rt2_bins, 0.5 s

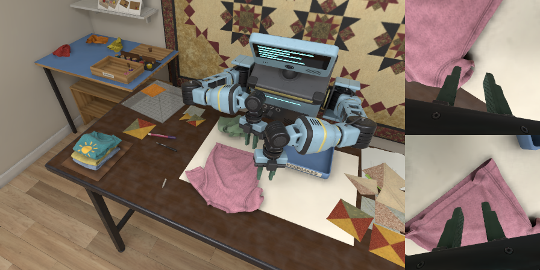R 435 -52 82, 15 8 -99, 31 94 13, 29. L 590 59 93, 8 -3 -100, -44 89 -6, 35. Base. Camera 1265 152 900, -65 -35 -68, -46 89 -1

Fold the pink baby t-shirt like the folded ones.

0 129 166 119 113 126 192 189 161 132 118 135 132 74 170 128 128 128
